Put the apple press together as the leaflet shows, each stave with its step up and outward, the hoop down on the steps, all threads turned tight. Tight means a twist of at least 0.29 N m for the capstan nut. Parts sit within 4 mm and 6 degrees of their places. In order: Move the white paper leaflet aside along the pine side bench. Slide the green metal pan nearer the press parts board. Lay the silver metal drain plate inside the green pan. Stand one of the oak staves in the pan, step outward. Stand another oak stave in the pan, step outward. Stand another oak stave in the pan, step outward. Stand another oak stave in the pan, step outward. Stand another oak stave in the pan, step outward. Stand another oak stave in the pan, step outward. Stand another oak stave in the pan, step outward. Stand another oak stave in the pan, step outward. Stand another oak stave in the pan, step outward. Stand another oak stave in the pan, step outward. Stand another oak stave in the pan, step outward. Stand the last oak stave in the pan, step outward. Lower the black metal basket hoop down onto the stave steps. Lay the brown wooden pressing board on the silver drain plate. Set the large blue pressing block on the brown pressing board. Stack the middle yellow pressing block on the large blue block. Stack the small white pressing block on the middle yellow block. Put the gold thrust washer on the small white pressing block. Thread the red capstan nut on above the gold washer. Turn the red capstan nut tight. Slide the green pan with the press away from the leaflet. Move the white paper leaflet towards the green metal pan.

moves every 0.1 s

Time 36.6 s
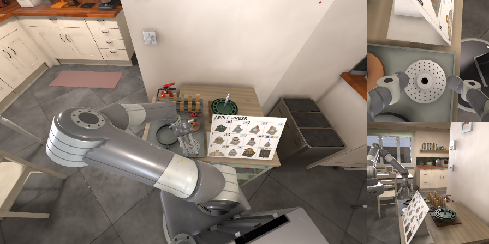C555 R514690357550586498497499400054t500460676i530622660m500538678r470624657e447565288

R495561496500506500500e484540529
R497550498500502501500e489533522
R499533499e491526511
R500517500e494516504
R500506501
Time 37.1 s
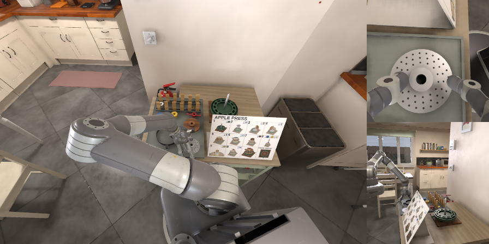C555 R513710356551586496493499400054t500460676i530622660m500538678r470624657e439584296

hold
hold
hold
R500500500
R501501502e498505499
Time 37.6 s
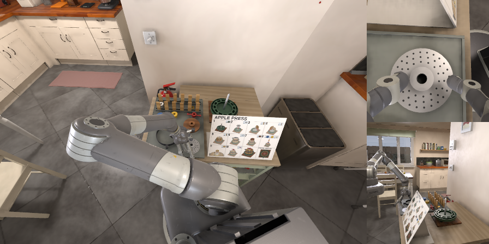C555 R513710356550587496494499400054t500460676i530622660m500538678r470624657e439584297

R502503504e497508500
R502503504501500500500e496510498
R502503504e496510498
R501504502e496510498
R501506501i500503497m500499500e496510498
